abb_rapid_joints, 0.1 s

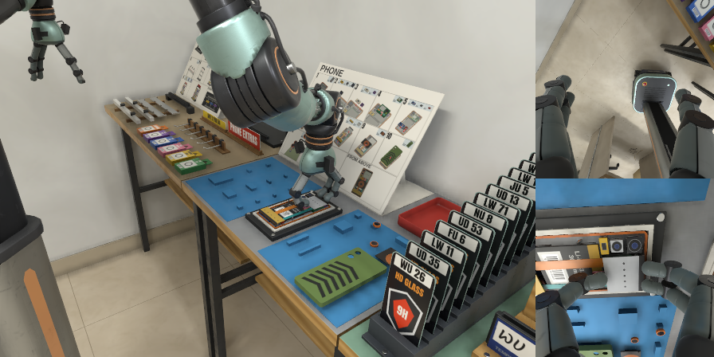R joints -6 27 78 28 -73 34, 369 -423 802, 2 0 -100, 77 -64 1, 38, tips 0 -28 129, 12 27 130, -12 27 130. L joints 14 20 102 21 -115 95, 469 332 1027, 0 0 -100, 0 -100 0, 126, tips 0 75 145, 12 -74 147, -12 -74 147. Torso joints 889. Base. Camera -427 -546 1283, 85 26 -46, 29 -96 0
T_ROB_R: MoveAbsJ [-5.7,26.6,78.1,28.0,-72.7,33.8], vmax, fine, tool0;
T_ROB_R: g_MoveTo 38.1;
T_ROB_R: Set_thumb [0.0,-28.4,128.7];
T_ROB_R: Set_index [11.5,26.8,130.0];
T_ROB_R: Set_middle [-11.5,26.8,129.7];
T_ROB_L: MoveAbsJ [13.7,19.6,102.3,21.2,-115.3,94.6], vmax, fine, tool0;
T_ROB_L: g_MoveTo 126.1;
T_ROB_L: Set_thumb [0.0,75.1,145.4];
T_ROB_L: Set_index [11.5,-74.1,146.5];
T_ROB_L: Set_middle [-11.5,-74.1,146.5];
Set_torso [889.4];
Set_base [0.0,0.0,0.0];

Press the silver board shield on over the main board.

T_ROB_R: MoveAbsJ [-5.8,26.6,78.3,28.0,-72.7,33.9], vmax, fine, tool0;
T_ROB_R: g_MoveTo 23.1;
T_ROB_R: Set_thumb [0.0,-25.7,128.6];
T_ROB_R: Set_index [11.5,25.6,130.6];
T_ROB_R: Set_middle [-11.5,25.6,129.7];
T_ROB_L: MoveAbsJ [13.7,19.7,102.5,21.3,-115.3,94.6], vmax, fine, tool0;
